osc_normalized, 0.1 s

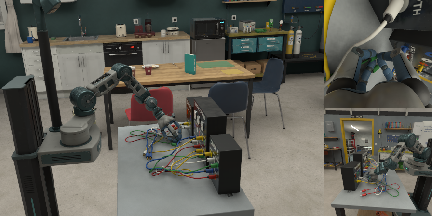R 610 189 27, 54 -50 -68, -13 -84 52, 9, tips 0 -20 158, 10 0 153, 0 9 154, -21 0 158. Base. Camera 348 -1524 862, 9 93 -35, 99 -11 -3

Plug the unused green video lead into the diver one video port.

[-0.005, 0.013, 0.078, 0.049, 0.046, 0.001, 1.00, 0.000, 0.000, 0.000, 0.000, 0.000, 0.000, 0.000, 0.000, 0.000, 0.000, 0.000, 0.000, 0.000, 0.000, 0.000]
